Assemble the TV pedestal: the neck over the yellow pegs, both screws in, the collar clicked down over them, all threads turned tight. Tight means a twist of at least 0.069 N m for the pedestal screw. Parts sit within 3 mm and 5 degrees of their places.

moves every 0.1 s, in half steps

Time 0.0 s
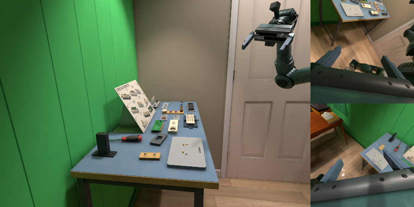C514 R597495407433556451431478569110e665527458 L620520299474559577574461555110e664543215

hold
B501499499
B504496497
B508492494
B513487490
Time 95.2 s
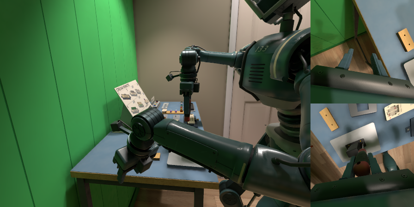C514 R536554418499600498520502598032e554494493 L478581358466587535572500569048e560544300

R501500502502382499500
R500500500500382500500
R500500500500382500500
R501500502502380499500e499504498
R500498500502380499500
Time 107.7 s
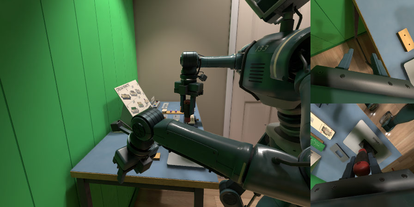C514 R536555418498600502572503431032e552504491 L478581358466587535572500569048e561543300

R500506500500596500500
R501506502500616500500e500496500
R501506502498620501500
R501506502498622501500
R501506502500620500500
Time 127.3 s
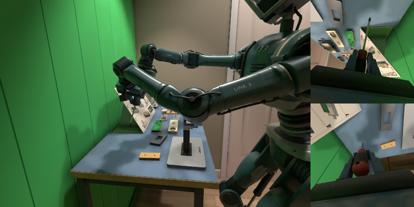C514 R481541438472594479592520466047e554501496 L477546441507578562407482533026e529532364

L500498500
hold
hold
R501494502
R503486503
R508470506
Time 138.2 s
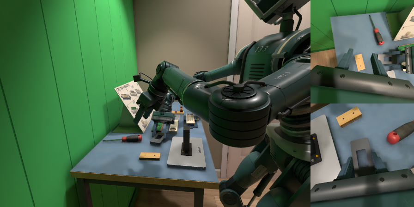C514 R504591436476576440407500538050e573532517 L485554402451582530553500585049e535523317

R499462498 L490500451
R505456496499498498500 L487500445
R511454491499496498500 L489500447
R520452483500494500500 L491500458
R531450471500490500500 L494500474
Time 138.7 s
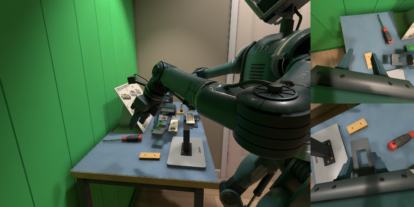C514 R507578433478576439406500534050e573526519 L482554389451582530553500585049e542522307

R543442461500484497500 L497500487
R551436452500480497500
R549438453500482497500
R543450461500484497500
R532464473500488497500
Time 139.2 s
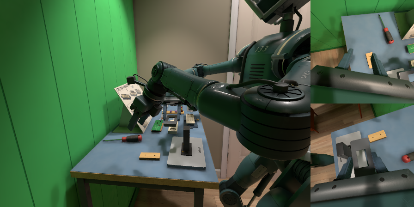C514 R520563422489577437402502519050e570520519 L482554388451582530553500585049e542522306

R520478483500494500500
R508488491500498500500
hold
hold
hold
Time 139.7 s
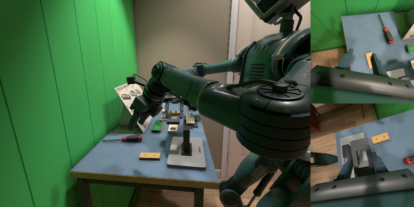C514 R522560421491577437402502517050e569518518 L482554388451582530553500585049e542522306

R508502494e497496497
R516502481498500501500e496496495
R530502464e493494495
R542504454500500503500e489496491
R542506454
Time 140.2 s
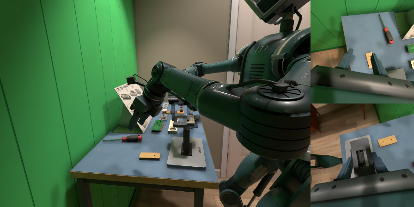C514 R529561413489577437402501517050e568517516 L482554388451582530553500585049e542522306

R536510462498500501500
R523518475
R511522488498500501500
R503520497
R500514500
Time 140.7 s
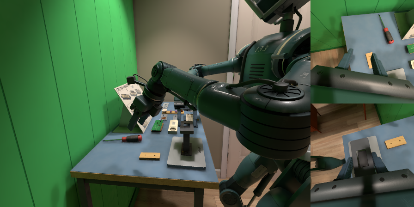C514 R533566408489576436402500517050e567520514 L482554389451582530553500585049e542521306

hold
hold
hold
R500502500
R500506500503500500500
R500512500
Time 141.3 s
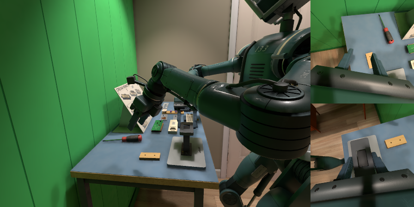C514 R533567408488576437402500517050e566521514 L482554388451582530553500585049e542521306

R500520500
R500536500
R500550500
R500564500
R500568500
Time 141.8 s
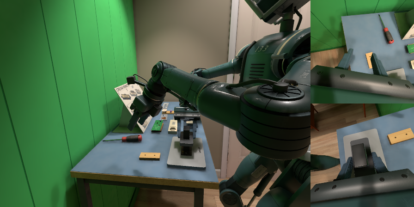C514 R533580408489576437402500518050e567526513 L482554388451582530553500585049e542521306

R500562500
R500552500
R501542502e502516493
R500532500e500510494
R501538502e499514490
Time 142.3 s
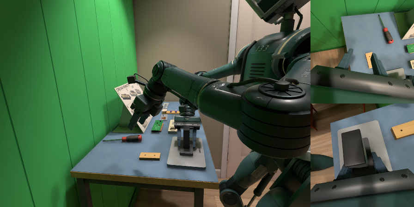C514 R533589408488576436402499518050e568532511 L482553389451582530553501585049e542521306

R501550502
R501556502
R501560502
R501562502
hold
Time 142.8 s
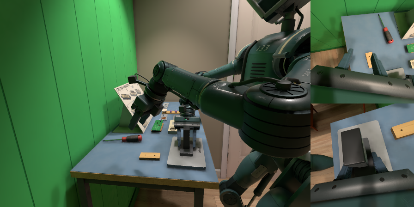C514 R533589408488575435402500518050e569532511 L483553389451582530553501585049e542521306

hold
R500552500
R500542500
R500528500
R500514500
R500504500
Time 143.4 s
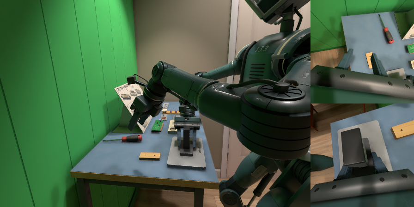C514 R533589408488575435402500518050e569532512 L482554388451582530553500585049e542522306

R500496500
R500494500
R500494500506500498500
hold
hold
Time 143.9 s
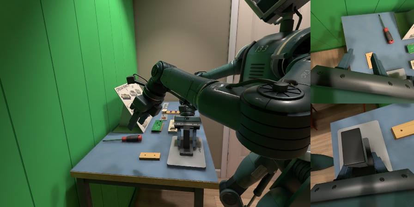C514 R533588408488576436402500518050e568532511 L482553388451582530553500585049e542521306

R501492502
R501490502
R500490500
R500494500
R500504500
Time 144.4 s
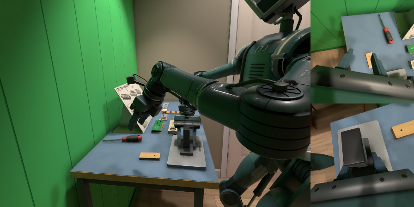C514 R533588408489577437402500518050e568531511 L482553389451582530553500585049e542521306

R500516500498500501500
R501528502
R501536502
R501550502
R501562502
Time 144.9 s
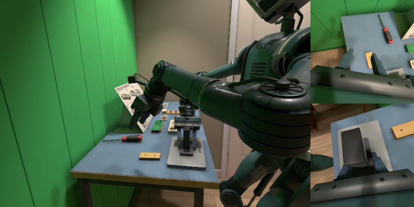C514 R533589408488575435402500518050e569532511 L483553389451582530553501585049e542521306

R501570502
R501576502
R501578502
hold
R494504500502500499500 L493506498
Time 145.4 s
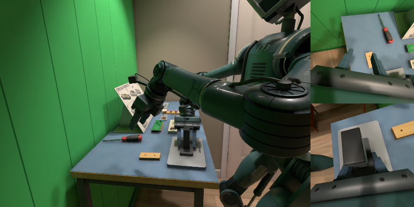C514 R533589408488575434402500518050e569533511 L483553389451582530553501585049e543521306

hold
hold
hold
hold
hold
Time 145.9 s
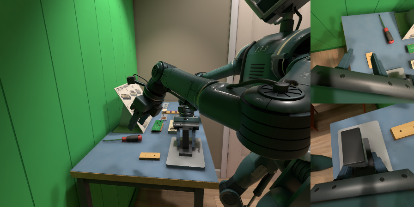C514 R532589407488575434402500517050e569533512 L482554388451582530553500585049e542521306

R500502500
R500500500
R500498500
R500496500
hold
hold
R500498500
R500500500
R500502500
R500504500
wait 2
R500504500500500500516
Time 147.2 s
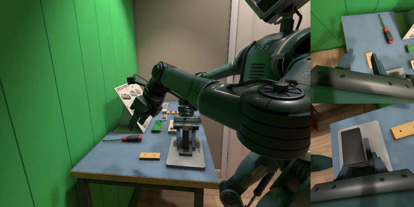C514 R532589407488575434402500517051e569533511 L482554388451582530553500585049e543521306

hold
hold
hold
hold
hold
R502496509
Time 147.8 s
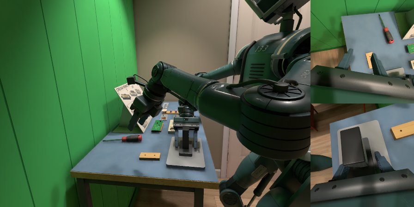C514 R532589408488575435402500517066e569533511 L482554388451582530553500585049e543521306

R506488519
R507476536
R509468550
R512456563499500498500
R516450571e547462555
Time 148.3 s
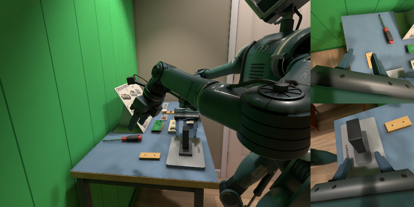C514 R534580421488575434402500518066e576528521 L482554388451582530553500585049e543521306

R513452565e544460549
R511462553
R507474536
R504482520
R502492509
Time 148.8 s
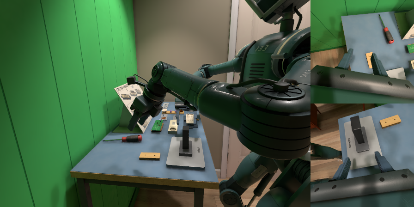C514 R537572432488575434401500517066e585521530 L482554388451582530553500585049e543521306

hold
hold
hold
hold
hold
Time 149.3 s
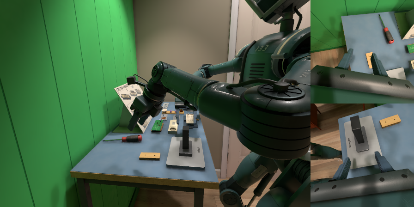C514 R537572432489575435401500517066e585521530 L482554388451582530553500585049e543521306

hold
hold
hold
hold
hold
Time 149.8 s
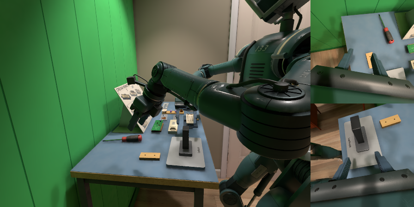C514 R537572432489575435401500517066e585521530 L482554388451582530553500585049e543521306

done
